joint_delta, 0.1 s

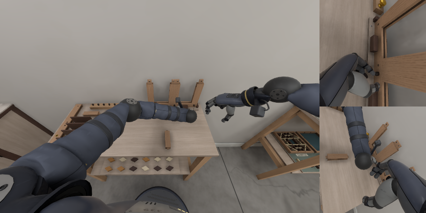R joints 111 61 -111 117 101 -46 -5, 479 -172 231, 0 0 -100, 54 84 0, 56, tips 15 11 125, 23 82 126, 6 82 125, -10 40 66, -22 39 59. L joints 71 -2 -107 62 -150 83 45, 670 8 50, 93 -8 -35, 16 -78 61, 9, tips 15 -29 124, 15 -65 126, 6 -43 74, -9 -40 66, -21 -39 59. Torso joints 766. Base. Head 12 47. Camera 128 16 617, 67 14 -73, 21 -98 0

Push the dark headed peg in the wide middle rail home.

R500500500501499500501501t500500500i500500500m500500500r500500500l500500499 L500510502531502517515501t500501500i500500500m500500500r500500500l500500499 B500500500 E501500
